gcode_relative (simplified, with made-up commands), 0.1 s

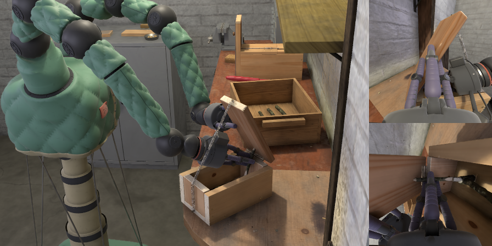R 705 -289 98, 81 42 -41, 7 -76 -64, 14. L 675 -266 211, 56 -77 30, -79 -38 49, 30. Camera 792 -1398 762, -21 87 -44, 98 21 -5

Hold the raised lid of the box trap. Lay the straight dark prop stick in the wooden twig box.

T1 G91 G1 X-2.3 Y0.1 Z1.6 A0.0 B0.0 C0.0 S0.1
T2 G91 G1 X1.8 Y1.9 Z0.5 A-1.0 B0.9 C0.0 S0.3
